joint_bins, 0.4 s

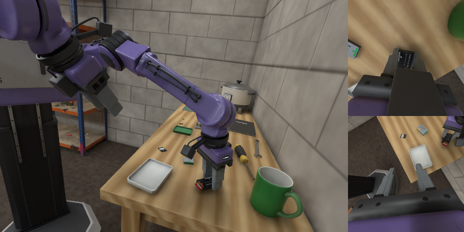R joints 120 7 63 74 142 66 -80, 501 134 220, -16 61 -77, 97 25 0, 45. L joints 103 -7 -39 47 55 -72 73, 668 367 23, 5 16 -99, 95 -30 0, 34. Torso joints 730. Camera 879 -16 343, -68 65 -32, 66 74 11

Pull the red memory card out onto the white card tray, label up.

100 112 139 106 123 73 182 122 171 119 137 167 148 98 121 0 128
